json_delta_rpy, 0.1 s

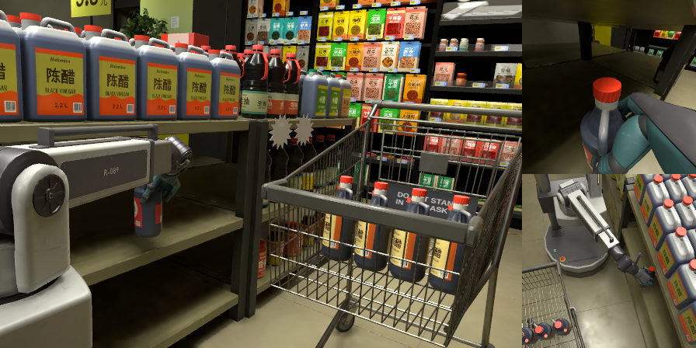R 625 361 639, -25 47 -84, 90 43 -3, 68, tips 14 8 123, 21 93 122, 5 89 123, -13 86 120, -28 87 105. Camera -180 -579 966, 82 54 -19, 56 -82 7

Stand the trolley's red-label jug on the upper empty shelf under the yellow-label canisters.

{"arm": {"position": {"x": -0.3, "y": 18.4, "z": -5.2}, "grip": 0.57}}
